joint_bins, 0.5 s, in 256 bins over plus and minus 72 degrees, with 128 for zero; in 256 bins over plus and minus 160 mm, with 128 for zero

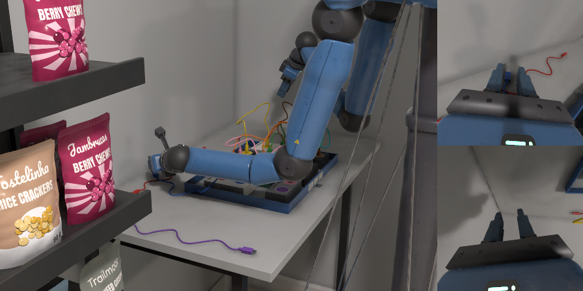R joints 28 6 132 0 -106 -34, 459 -422 988, 45 -25 -85, -3 96 -29, 32. L joints 5 8 82 58 -46 114, 652 124 854, 74 -55 -37, -60 -80 0, 32. Torso joints 663. Base. Camera -293 1459 1468, 45 -83 -33, -88 -48 -1

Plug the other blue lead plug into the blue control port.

128 128 128 128 128 128 86 127 131 115 137 134 116 86 128 128 128 128
